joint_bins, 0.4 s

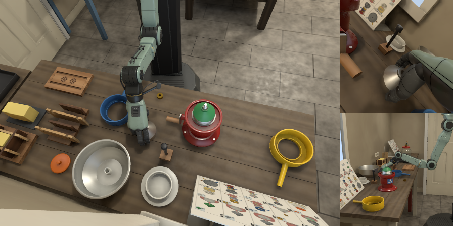R joints 7 16 98 6 -73 -9, 686 -35 28, 6 0 -100, 100 4 6, 90, tips 19 1 149, 31 110 150, 8 111 150, -14 49 77. Torso joints 598. Base. Camera 1028 131 847, -46 -6 -88, -2 100 -6

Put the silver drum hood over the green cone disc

127 133 140 127 112 130 165 128 130 128 128 127 128 128 126 127 128 128 125 128 128 128 128
